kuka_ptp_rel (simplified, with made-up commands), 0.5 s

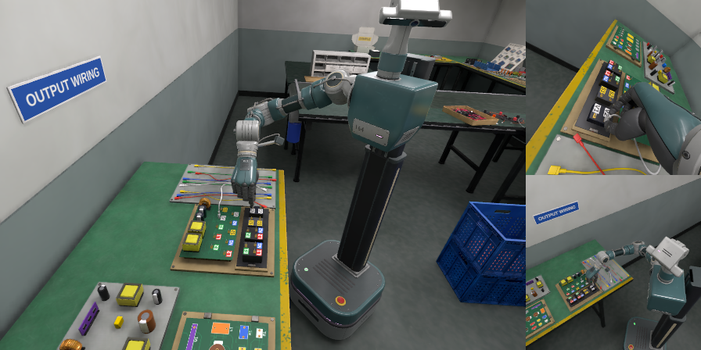R joints 41 52 -45 113 68 -62 6, 501 -104 869, -5 13 -99, 73 68 5, 4, tips 15 33 125, 16 60 125, 6 44 75, -10 41 66, -21 39 59. Torso joints 653. Base. Camera 942 457 1425, -55 -64 -54, -78 62 5

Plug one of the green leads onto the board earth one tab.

PTP_REL {A1 4.29, A2 -0.62, A3 1.25, A4 1.05, A5 2.27, A6 -4.61, A7 2.08}
GRIP(4.1)
